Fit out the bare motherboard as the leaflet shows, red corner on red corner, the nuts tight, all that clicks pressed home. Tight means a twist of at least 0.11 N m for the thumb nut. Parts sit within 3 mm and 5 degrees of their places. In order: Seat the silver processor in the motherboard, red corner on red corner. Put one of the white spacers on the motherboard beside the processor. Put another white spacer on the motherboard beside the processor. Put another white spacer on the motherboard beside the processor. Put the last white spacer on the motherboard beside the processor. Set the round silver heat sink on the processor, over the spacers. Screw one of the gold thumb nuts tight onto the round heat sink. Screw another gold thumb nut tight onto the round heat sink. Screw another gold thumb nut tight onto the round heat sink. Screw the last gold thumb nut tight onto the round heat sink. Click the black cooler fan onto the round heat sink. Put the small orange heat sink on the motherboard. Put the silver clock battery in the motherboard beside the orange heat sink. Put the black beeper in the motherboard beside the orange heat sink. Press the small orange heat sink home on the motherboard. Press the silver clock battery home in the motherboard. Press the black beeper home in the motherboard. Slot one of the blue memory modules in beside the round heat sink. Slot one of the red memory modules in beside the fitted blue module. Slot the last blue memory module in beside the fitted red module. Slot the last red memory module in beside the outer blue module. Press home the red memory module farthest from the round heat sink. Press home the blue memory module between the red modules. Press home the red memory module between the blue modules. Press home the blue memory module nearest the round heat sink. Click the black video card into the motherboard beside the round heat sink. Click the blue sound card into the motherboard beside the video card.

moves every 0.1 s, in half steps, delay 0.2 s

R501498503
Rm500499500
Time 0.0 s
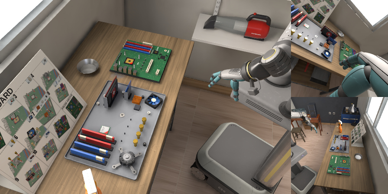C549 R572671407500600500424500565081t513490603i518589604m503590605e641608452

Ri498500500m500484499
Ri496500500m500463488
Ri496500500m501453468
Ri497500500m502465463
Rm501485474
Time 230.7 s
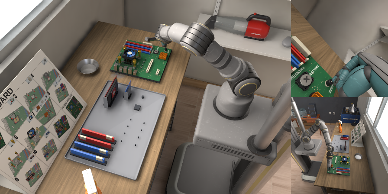C549 R532719524506599512529486595000t518538568i515540604m505537562e546635430

R486504445482500510500
R490510462487500506500
R494510478
R496506491
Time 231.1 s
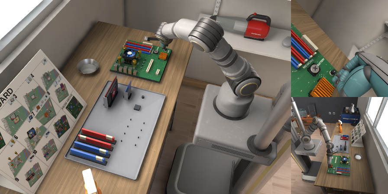C549 R530717517502600505529495595000t517537568i515540604m505537562e552629428

hold
hold
hold
hold
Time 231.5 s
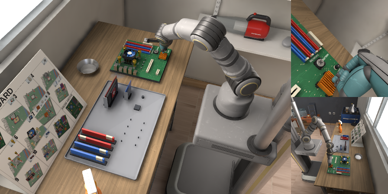C549 R529718513500600500529500596000t517537568i515540604m505537562e553628428

hold
R502508501
R501516503
R501526503
R499532502
R500534500
R499538497
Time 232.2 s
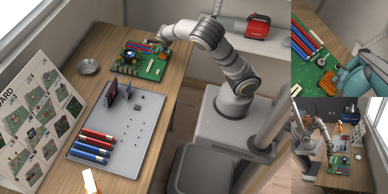C549 R529720513500600500529500596000t517537568i515540604m505537562e552629428

R499538497
R497534493497500498500i499504502
R495520492i499506503
R496502502500500500500i499508503
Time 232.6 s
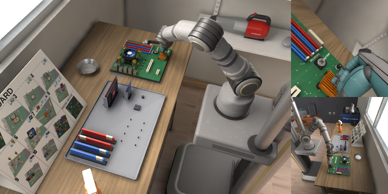C549 R530721514499600502530499595000t517537568i515535602m505537562e551630429

hold
Ri498509503
Ri498510503
hold
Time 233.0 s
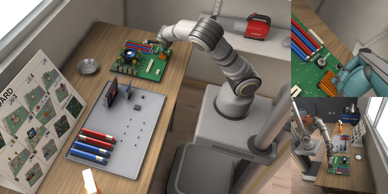C549 R530721514499600501530499595000t517536568i515535603m505537562e551630429

Ri498510503
R500496504i498510503
R496482507
R483478520499500497500
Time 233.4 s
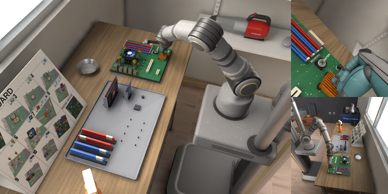C549 R529721514498600502530499596000t517537568i515537603m505537562e551630429

R460486539498500496500i499503501
R450504549i501497499
R449520546497500498500i501495499
R464522532
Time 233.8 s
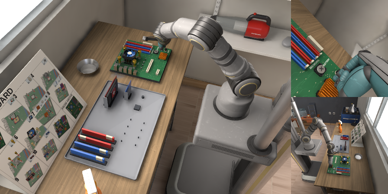C549 R526718517500600501530499595000t517537568i514545606m505537562e551630430

R480516518
hold
hold
hold
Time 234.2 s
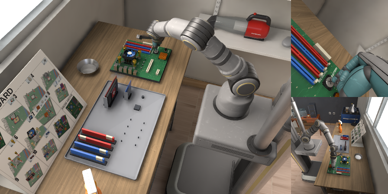C549 R521721522500600500530500595000t517537568i515540604m505537562e547635436

hold
R501504498
R502510497
R500520496
R499528497
R500532500
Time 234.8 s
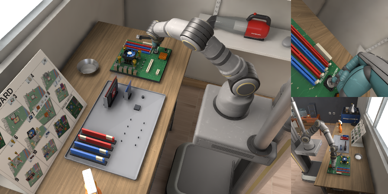C549 R521722522500600500530500595000t517537568i515539604m505537562e546635436

R498538499
R499538497i499502501
R498534496i499502501
R497520493
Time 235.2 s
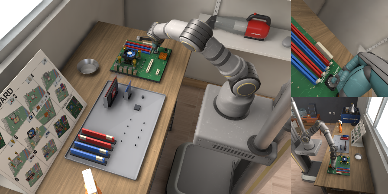C549 R521724523499600501530499595000t517537568i515537603m505537562e545636436

R496502502500500500500i499505502
hold
Ri499505502
Ri499506502
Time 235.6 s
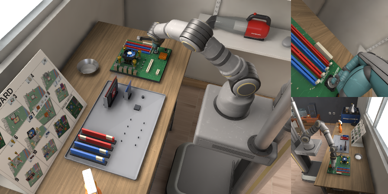C549 R521723523499600501530499595000t517537568i515536603m505537562e545636436

Ri499507502
Ri499507502
R501494503
R502478504
R521468508498500499500i499507502
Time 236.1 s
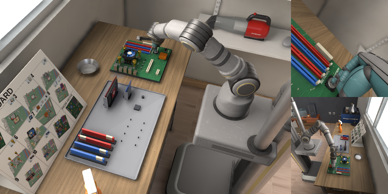C549 R521723523499600501530499595000t517537568i515537604m505537562e545636436

R550464514497500498500i499504501
R570476516i500502501
R571494517498500496500i500499500
R555504514
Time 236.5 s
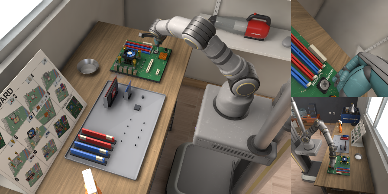C549 R525719524499600501530500595000t517537568i514541605m505537562e548634436

R533506508i500499500
hold
hold
hold
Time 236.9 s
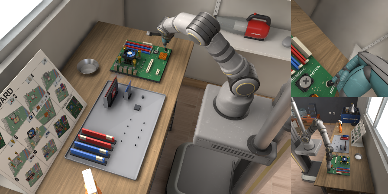C549 R533719526501600500530500595000t517537568i514540605m505537562e551631438

hold
hold
hold
R500502500
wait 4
R500506500
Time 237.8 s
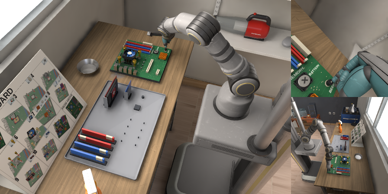C549 R533720526501600500530500595000t517537568i514540605m505537562e551631438

R500514500499500502500
R500522500
R502528501
R502532501
R501538498
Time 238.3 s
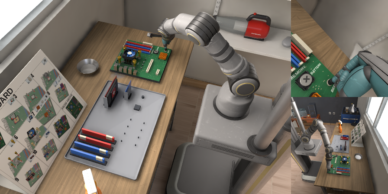C549 R533721526500600500530500595000t517537568i515540604m505537562e550632438

R500538496
R499536495
R497522493
R498506492i499506502
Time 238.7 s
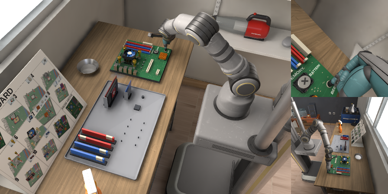C549 R533722527499600501530500595000t517537568i515535603m505537562e550632439

R496492491i499507502
R497482493i499507502
R499482497i499505502
Ri500501501
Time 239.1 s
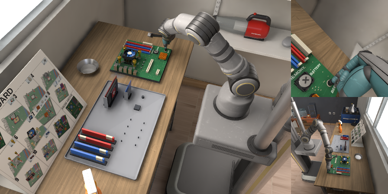C549 R533722526499600500530500595000t517537568i515538604m505537562e550632439

Ri500497499
Ri500497499
hold
hold
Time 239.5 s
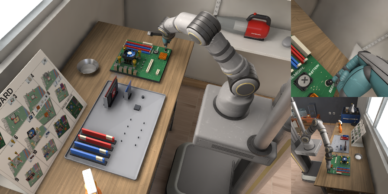C549 R533719526500600499530501595000t517537568i514540605m505537562e551631438

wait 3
Rt500500502i500502501m500500501
Rt500498515i499514504m500500510
Rt498484532i501531504m499510528
Rt496464533i504538500m499535539
Rt496456520i505532498m500547530
Rt498469505i505522496m501540514
